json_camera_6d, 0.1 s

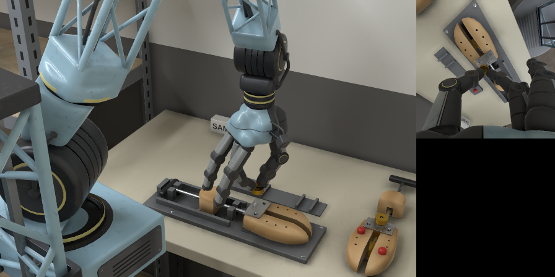R 99 84 1220, 1 87 50, -92 20 -33, 3, tips 0 -15 176, 30 95 177, 0 11 178, -30 95 176. Camera 795, -1 -87 -49
{"arm": {"position": [0.099, 0.084, 1.220], "rotation": [0.391, 0.456, -0.800, -0.920, 0.203, -0.335], "gripper": 0.003, "thumb": [0.000, -0.015, 0.176], "index": [0.030, 0.095, 0.177], "middle": [0.000, 0.011, 0.178], "ring": [-0.030, 0.095, 0.176]}}

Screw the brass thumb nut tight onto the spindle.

{"arm": {"position": [0.094, 0.093, 1.216], "rotation": [0.493, 0.431, -0.756, -0.870, 0.253, -0.423], "gripper": 0.000, "thumb": [0.000, 0.001, 0.169], "index": [0.030, 0.096, 0.176], "middle": [0.000, -0.012, 0.167], "ring": [-0.030, 0.095, 0.176]}}
